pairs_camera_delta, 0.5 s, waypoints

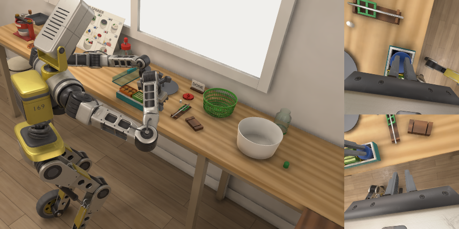R -63 -35 1576, 15 58 80, 80 41 -44, 18. L -109 -83 1759, 19 89 42, -60 45 -66, 13. Base. Camera 1081, 8 -79 -60

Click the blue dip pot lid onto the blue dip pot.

R: position x=+1 y=+0 z=+1 rotation rx=-0.2 ry=-0.1 rz=+0.1 | L: position x=-1 y=+6 z=+6 rotation rx=+0.1 ry=+0.1 rz=+0.4 | base forward=+0 left=+0 turn_left=+0.0
